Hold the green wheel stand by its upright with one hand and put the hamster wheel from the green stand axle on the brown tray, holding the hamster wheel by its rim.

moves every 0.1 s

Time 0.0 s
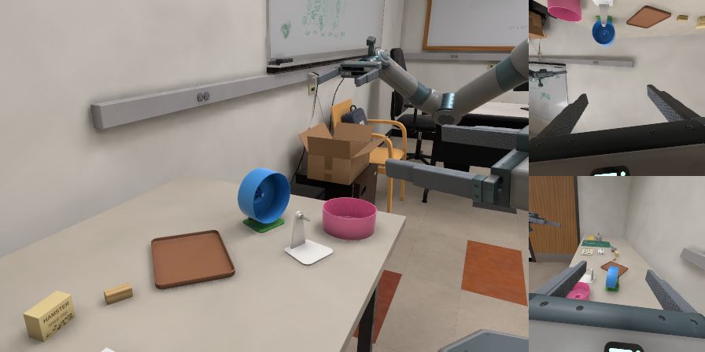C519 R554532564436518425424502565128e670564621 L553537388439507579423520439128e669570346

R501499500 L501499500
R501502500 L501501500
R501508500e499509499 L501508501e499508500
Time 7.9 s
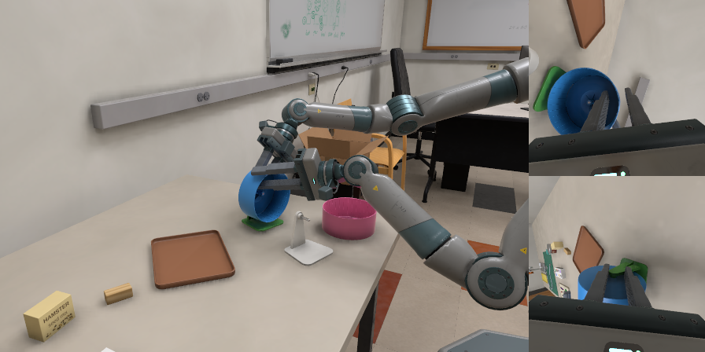C519 R490600506455573449553568551034e605556553 L492584491410519538469409472036e610611416

hold
hold
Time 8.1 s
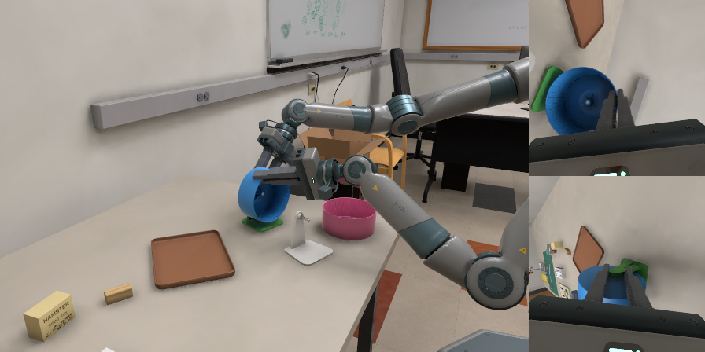C519 R490601505455573449553568551034e605556553 L491584491409518538470409471005e610611416

hold
L501502500
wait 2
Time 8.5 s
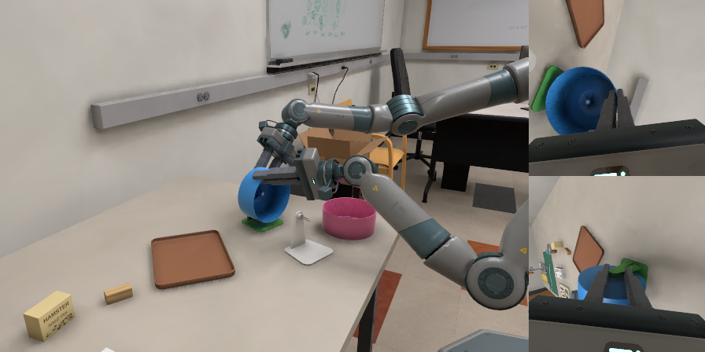C519 R490601505454573449553568551034e605556553 L491584491409518539470409471004e610611416

L503501498
L506501495
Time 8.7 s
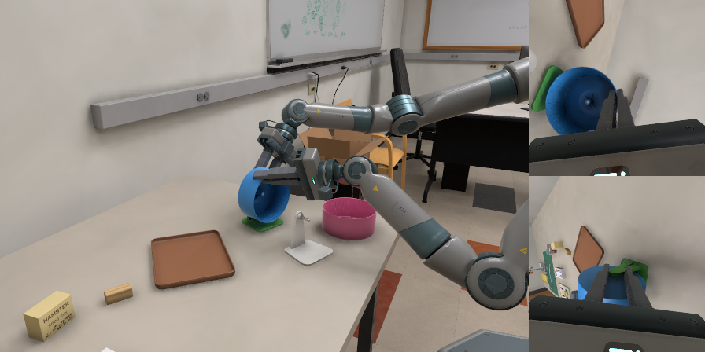C519 R490601505455573449553568551034e605556553 L491584491409518539470409471004e610611416

L510501491
L513501488
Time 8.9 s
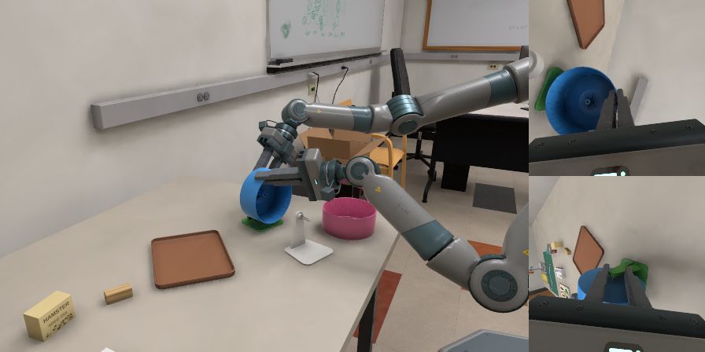C519 R490601505455573449553568551034e605556553 L493584489410518539470409471004e611611415

L516501485e510503484
L516501483e508501481
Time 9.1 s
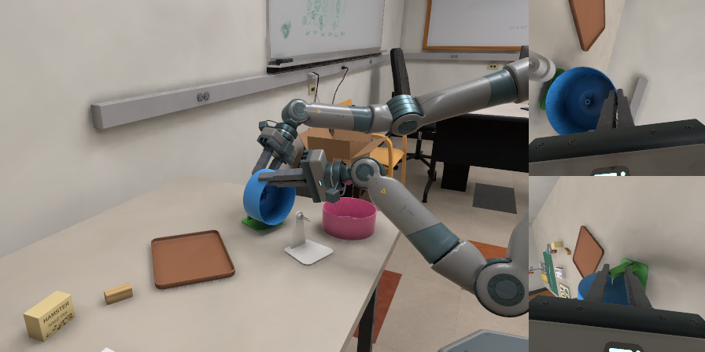C519 R490601505455573449553568551034e605556553 L495584487410518539470409471004e612612413

L509497479497501499500e499493473
L498490478494503500500
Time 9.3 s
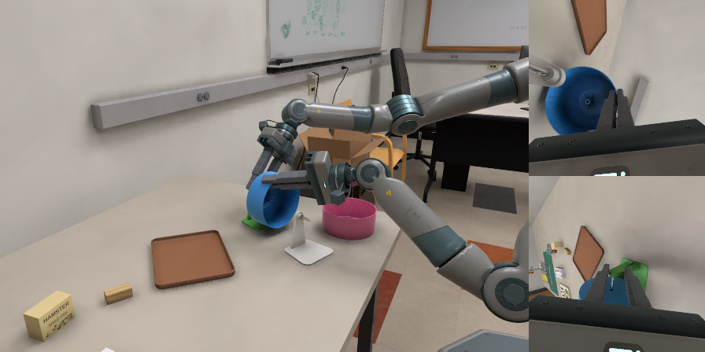C519 R490600506455573449553568551033e605556553 L497584483410519539469409473004e614612408

L488487480489507499500
L481487485484510498500
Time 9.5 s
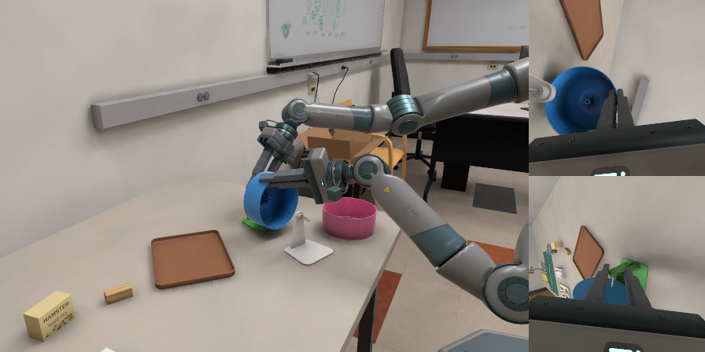C519 R490600506455573449553568551033e605555553 L495582480411522541468408480004e610608402

L478488489480512498500
L477488491479513498500
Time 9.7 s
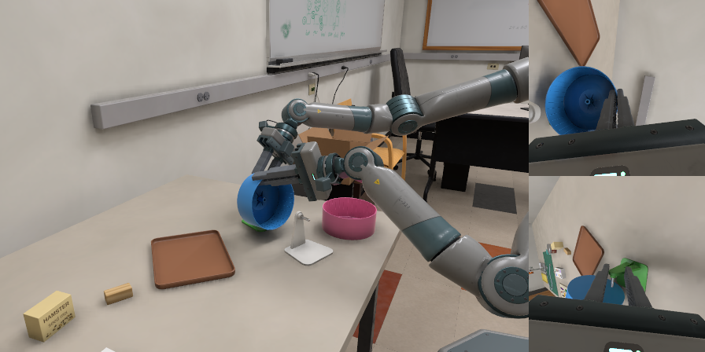C519 R490601505455573449553568551034e605555553 L491580478414528544466406493004e603600396

L478491493479513497500
L479492494479513497500
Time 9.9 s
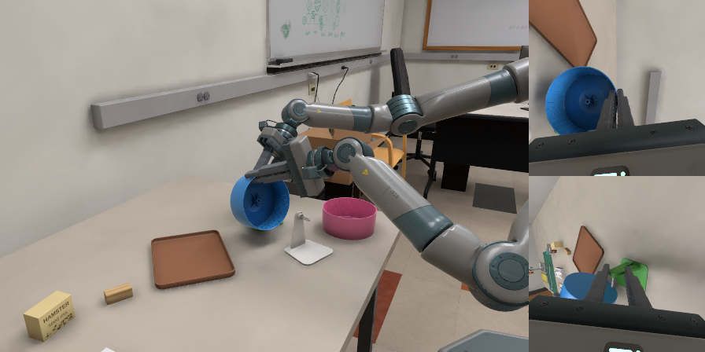C519 R490601505455573449553568551034e605556553 L487579477418535546464407507004e597592390

L480494495479513497500
L481496495479513498500
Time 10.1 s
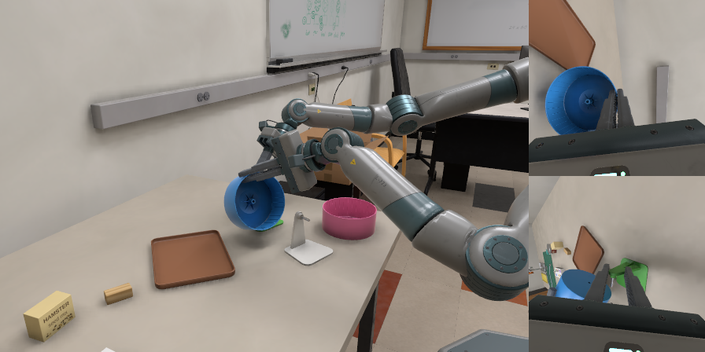C519 R490601505455573449553568551034e605556553 L483578476422542547464409521004e591583387

L481497495479513498500
L482499496479513497500
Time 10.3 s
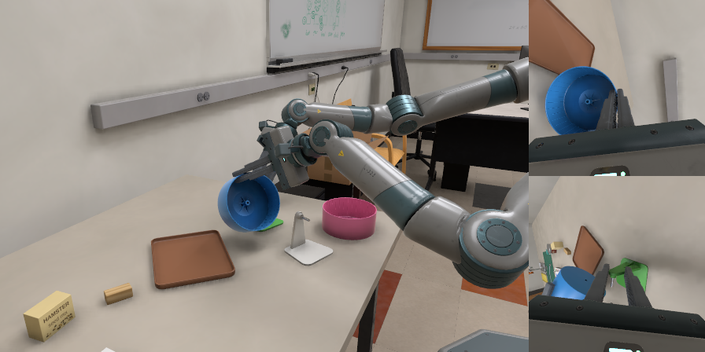C519 R490601505455573449553568551034e605556553 L480578476426548548465413534004e586576386

L482500497479513497500e473459506
L483502497479513497500
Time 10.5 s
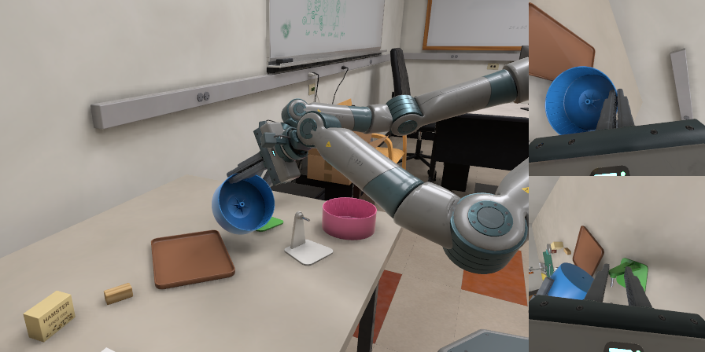C519 R490601505455573449553568551034e605556554 L477579475431555547467418547004e582570387

L483503496479513498500
L484504496479513498500
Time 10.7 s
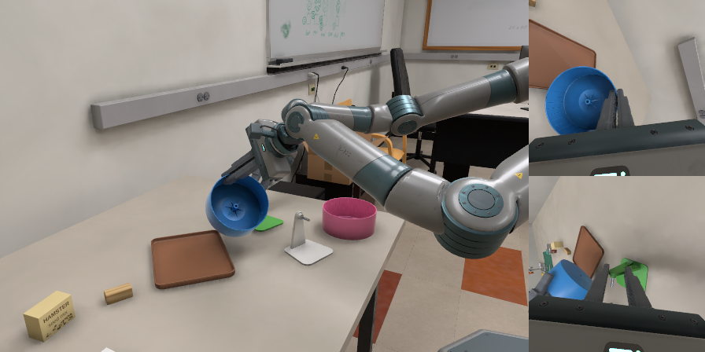C519 R490601505455573449553568551034e605556554 L474579474435561545470425559004e578564388

L484506496479513498500
L484507495478513498500
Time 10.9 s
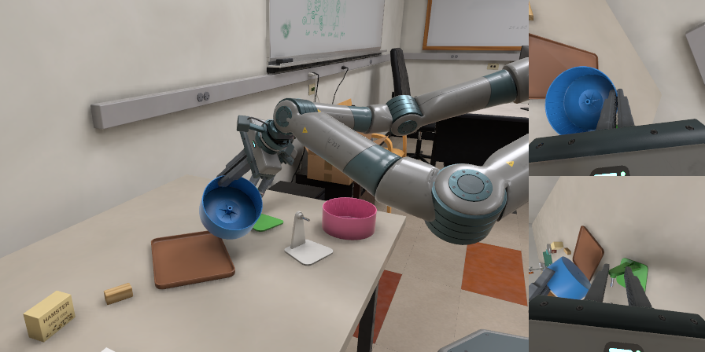C519 R490601505455573449553568551034e605556554 L471581473439567542474433570004e575559391

L485509495478512498500
L485510494478512498500
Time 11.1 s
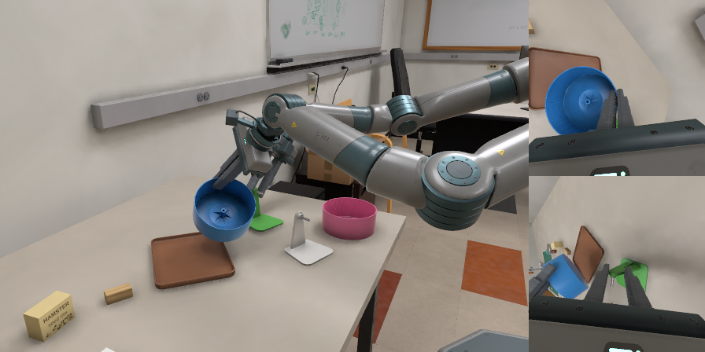C519 R490601506455573449553568551034e605556554 L468582473443573537479443579004e572555395

L485512493479512497500
L485513492479512497500
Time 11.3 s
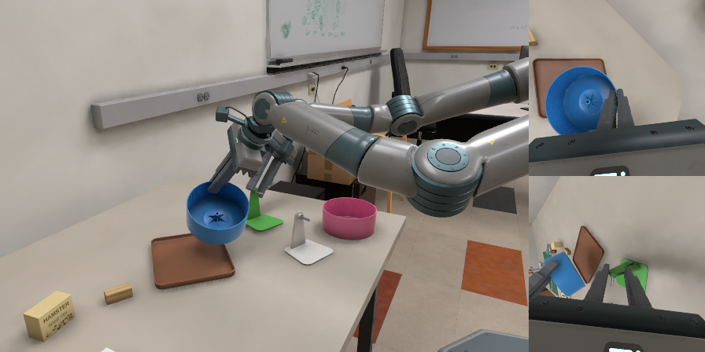C519 R490601506455573449553568551034e605556554 L465585471446578532484453587004e569551399

L485515491479512498500
L486517490478513498500
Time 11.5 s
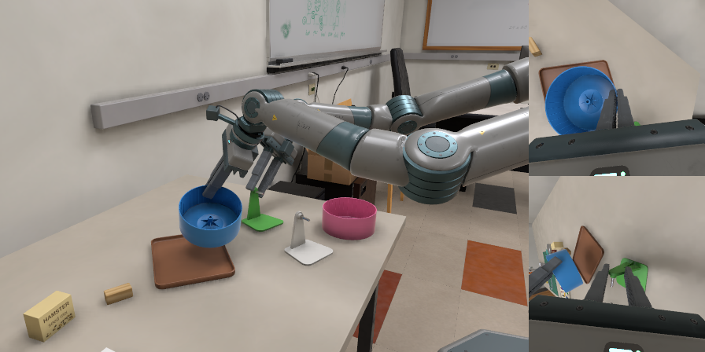C519 R490601506455573449553568551034e605556554 L462587470450582527490464593004e567548404

L486520489478513498500
L486523489478513498500
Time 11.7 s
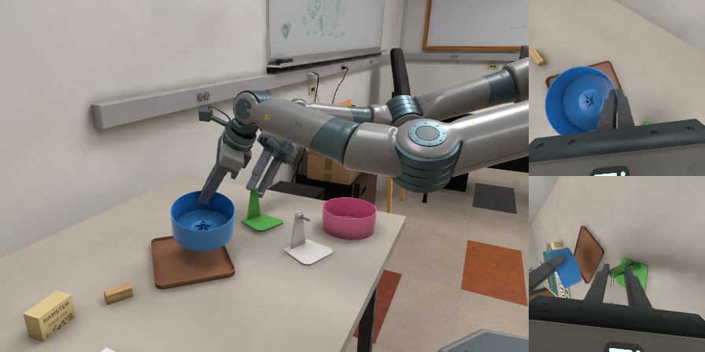C519 R490601506455573449553568551034e605556554 L460591468453586520497476597004e565545410

L487528489479512498500
L490531489480511499500
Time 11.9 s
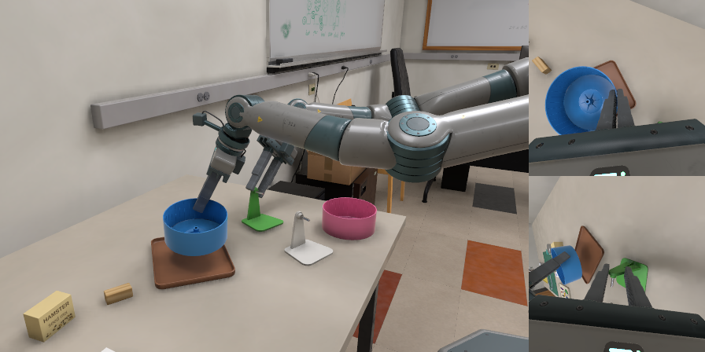C519 R490601506455573449553568551034e605556554 L457596466455588513504487599004e564543417

L494531492484509499500
L497526494489506500500
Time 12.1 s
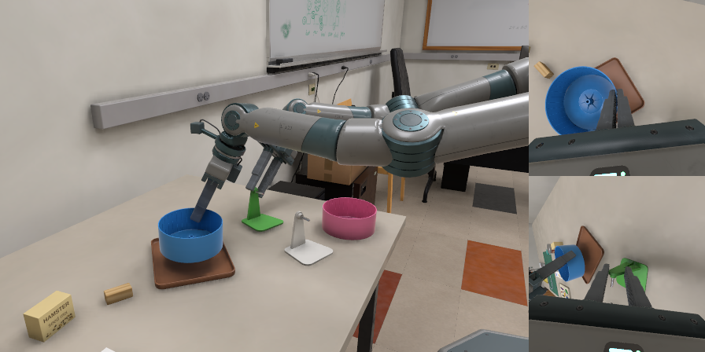C519 R490601506455573449553568551034e605556554 L456602465456590507510496599004e563543422

L499517498494503500500
hold
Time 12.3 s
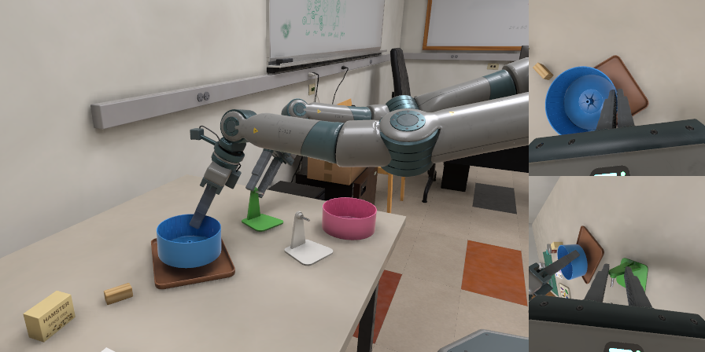C519 R490601506455573449553568551034e605556554 L456605464456590505511500599004e563543425

hold
hold
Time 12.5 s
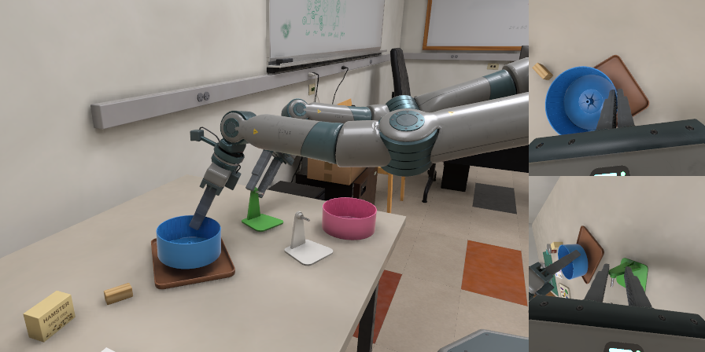C519 R490601506455573449553568551034e605556554 L456605464456590505511500599004e563544426

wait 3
L503498501
hold
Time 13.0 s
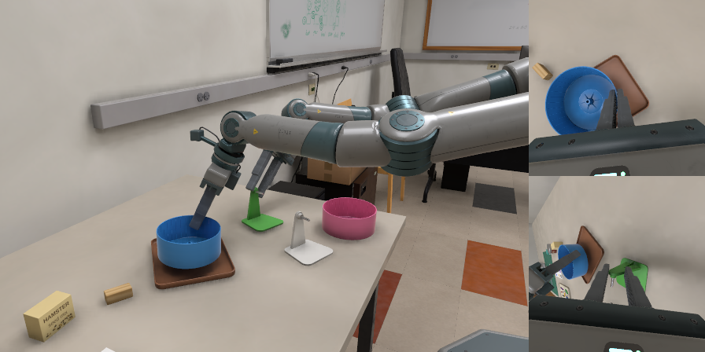C519 R490601506455573449553568551034e605556554 L456605464456590505511500599004e563544426

hold
hold
